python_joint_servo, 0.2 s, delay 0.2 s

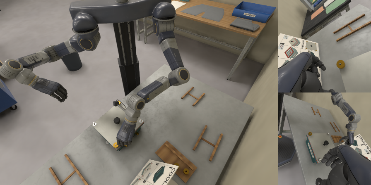R joints 107 70 -69 95 110 -109 -80, 266 -436 322, 0 -1 -100, 26 97 -1, 40, tips 15 19 124, 21 74 126, 4 74 125, -13 75 122, -28 76 109. L joints 0 56 -70 68 37 -58 23, 533 -132 172, 1 -1 -100, -74 67 -1, 36, tips 15 -10 124, 15 -78 125, 6 -44 75, -10 -40 66, -21 -39 60. Torso joints 754. Base. Camera 855 -88 916, -64 10 -76, 22 97 -5
right.servo_j([1.866, 1.223, -1.208, 1.659, 1.914, -1.905, -1.398])
right.gripper.move(0.040)
right.move_thumb(0.015, 0.019, 0.124)
right.move_index(0.021, 0.074, 0.126)
right.move_middle(0.004, 0.074, 0.125)
right.move_ring(-0.013, 0.075, 0.122)
right.move_little(-0.028, 0.076, 0.109)
left.servo_j([-0.006, 0.974, -1.220, 1.189, 0.654, -1.010, 0.396])
left.gripper.move(0.036)
left.move_thumb(0.015, -0.010, 0.124)
left.move_index(0.015, -0.078, 0.125)
left.move_middle(0.006, -0.044, 0.075)
left.move_ring(-0.010, -0.040, 0.066)
left.move_little(-0.021, -0.039, 0.060)
torso.move(0.754)
base.move(0.000, 0.000, 0.000)

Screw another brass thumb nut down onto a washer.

right.servo_j([1.866, 1.224, -1.208, 1.658, 1.914, -1.905, -1.399])
right.move_middle(0.004, 0.073, 0.125)
right.move_little(-0.028, 0.077, 0.109)
left.servo_j([0.225, 0.882, -1.236, 1.376, 0.510, -1.121, 0.539])
left.gripper.move(0.027)
left.move_thumb(0.015, -0.017, 0.124)
left.move_index(0.015, -0.074, 0.125)
left.move_middle(0.006, -0.044, 0.074)
left.move_little(-0.021, -0.040, 0.060)
